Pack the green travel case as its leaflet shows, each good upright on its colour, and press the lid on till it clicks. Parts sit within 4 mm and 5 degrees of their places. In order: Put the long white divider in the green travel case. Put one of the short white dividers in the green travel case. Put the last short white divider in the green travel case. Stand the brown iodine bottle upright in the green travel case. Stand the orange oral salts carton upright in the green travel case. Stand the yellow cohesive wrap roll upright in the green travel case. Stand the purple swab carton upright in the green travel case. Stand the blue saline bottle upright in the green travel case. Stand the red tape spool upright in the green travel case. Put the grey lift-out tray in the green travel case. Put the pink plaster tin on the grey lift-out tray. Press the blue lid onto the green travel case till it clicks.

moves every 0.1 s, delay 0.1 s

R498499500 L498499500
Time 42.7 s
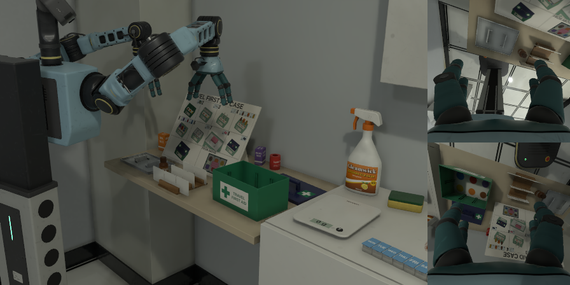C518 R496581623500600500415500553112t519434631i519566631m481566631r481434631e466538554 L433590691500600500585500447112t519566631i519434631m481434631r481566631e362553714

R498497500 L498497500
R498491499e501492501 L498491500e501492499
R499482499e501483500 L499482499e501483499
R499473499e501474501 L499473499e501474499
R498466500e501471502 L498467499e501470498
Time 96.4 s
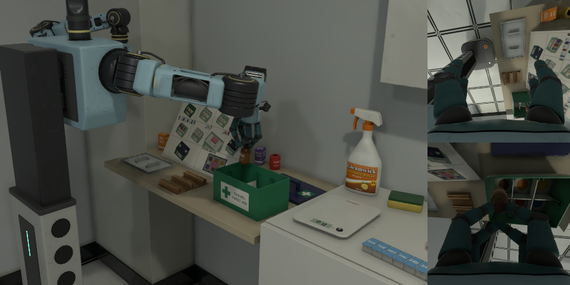C518 R524616617487598513562518424015t519486630i519518631m481505627r481496627e514560535 L416578686500600500584500555112t519566631i519434631m481434631r481566631e343541702

R498499500
Rt500530483i500454466
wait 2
R499511500500499499500
R499523500
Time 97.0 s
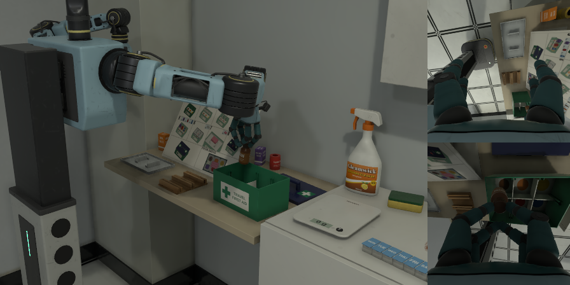C518 R524616617488598513562518424015t519486630i519518631m481505627r481496627e514560535 L416578686500600500584500555112t519566631i519434631m481434631r481566631e343541702

R499535500
R499541500
R499544499e499511505
R499545499e499511506
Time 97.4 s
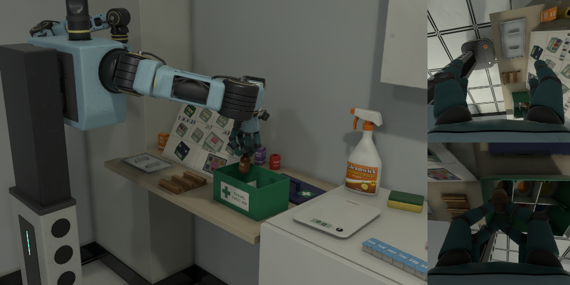C518 R524626617488598513563517424015t519486630i519518631m481505627r481496627e514563536 L416578686500600500584500555112t519566631i519434631m481434631r481566631e343541702

R499540498
R499533499
R499525499
R500517499
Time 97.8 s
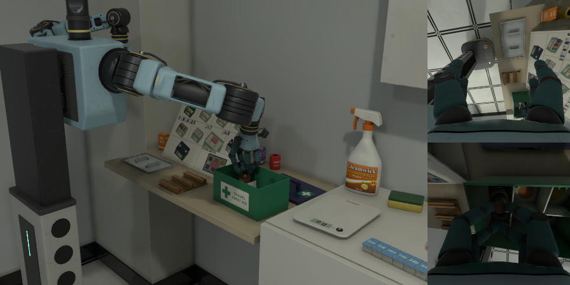C518 R523640617488598512563517424015t519486630i519518631m481505627r481496627e514567538 L416578686500600500584500555112t519566631i519434631m481434631r481566631e343541702

R499510499
hold
hold
hold
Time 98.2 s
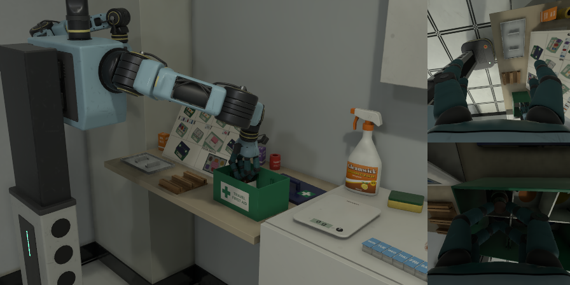C518 R524645617488598513563517424015t519486630i519518631m481505627r481496627e514568538 L415578686500600500584500555112t519566631i519434631m481434631r481566631e343541702

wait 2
Rt500523489i500462477m500475482r500525482
Rt500508497i500485495m500491495r500509495
Rt500499500i500501500m500501500r500499500
Rt500497500i500503500m500503500r500497500
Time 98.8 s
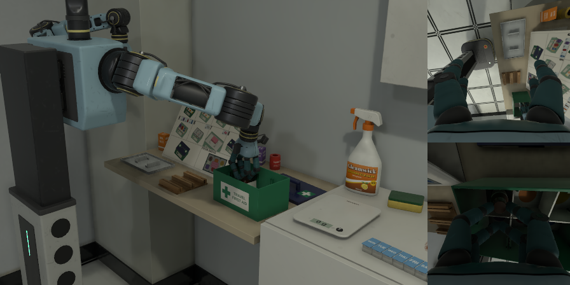C518 R524645617489598513563517424016t519486631i519518631m481506628r481496627e514568538 L415578686500600500584500555112t519566631i519434631m481434631r481566631e343541702

Rt500496500i500505500m500504500r500495500
Rt500493500i500507500m500511502r500488502
Rt500493500m500512503r500487503
R499498499t500496500i500501500m500511503r500488503
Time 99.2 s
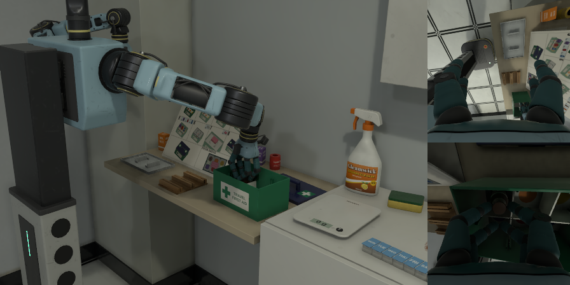C518 R524645617488598513563517424026t519481631i519523632m481511628r481490628e514569538 L416578686500600500584500555112t519566631i519434631m481434631r481566631e343541702

hold
Ri500497499r500496501
Rm500502500
Rm500502500r500498500
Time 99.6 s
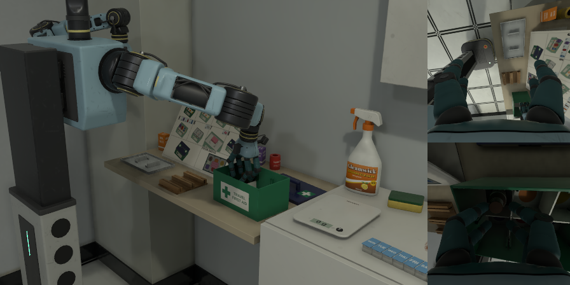C518 R524645617488598513563517424030t519476631i519523631m481522631r481479631e514569538 L416578686500600500584500555112t519566631i519434631m481434631r481566631e343541702

hold
Rr500499500
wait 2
R500487500 L503508507501511500500t500488500i500512500m500512500r500488500
R500475499499501500500 L507516516501523500500
R500464495498506500500t500501500 L511525525501535501500t500489500i500511500m500511500r500489500
